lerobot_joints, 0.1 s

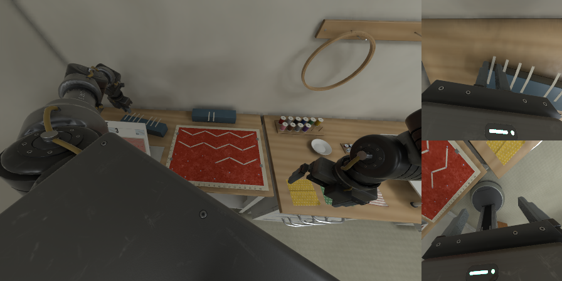R joints 107 24 -93 141 -80 12 -151, 354 -154 1108, 0 0 -100, 0 -100 0, 110. L joints 69 65 -117 29 -46 26 87, 389 838 882, 9 17 -98, 28 -95 -14, 16. Torso joints 836. Base. Head 32 56. Camera 111 38 1520, 47 30 -83, 53 -85 0
{"right_j1.pos": 107.1, "right_j2.pos": 23.5, "right_j3.pos": -93.2, "right_j4.pos": 141.4, "right_j5.pos": -79.8, "right_j6.pos": 12.4, "right_j7.pos": -151.5, "right_grip.pos": 100, "left_j1.pos": 69.3, "left_j2.pos": 65.1, "left_j3.pos": -117.0, "left_j4.pos": 28.7, "left_j5.pos": -45.7, "left_j6.pos": 26.4, "left_j7.pos": 87.2, "left_grip.pos": 15, "t1.pos": 836.0, "forward.pos": 0.0, "left.pos": 0.0, "turn_left.pos": 0.0, "pan.pos": 32.0, "tilt.pos": 56.0}

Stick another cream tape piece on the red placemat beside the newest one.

{"right_j1.pos": 107.1, "right_j2.pos": 23.5, "right_j3.pos": -93.2, "right_j4.pos": 141.3, "right_j5.pos": -79.8, "right_j6.pos": 12.4, "right_j7.pos": -151.5, "right_grip.pos": 100, "left_j1.pos": 65.7, "left_j2.pos": 64.4, "left_j3.pos": -115.0, "left_j4.pos": 28.2, "left_j5.pos": -42.9, "left_j6.pos": 25.4, "left_j7.pos": 89.1, "left_grip.pos": 12, "t1.pos": 836.0, "forward.pos": 0.0, "left.pos": 0.0, "turn_left.pos": 0.0, "pan.pos": 31.9, "tilt.pos": 56.0}
